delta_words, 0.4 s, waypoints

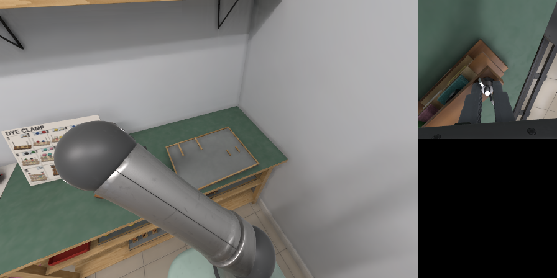R -331 637 370, 0 100 -1, 68 -1 -73, 14. Base. Camera 1550, 0 72 70, 100 0 0

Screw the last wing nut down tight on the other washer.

R away 1 cw 54 close 14
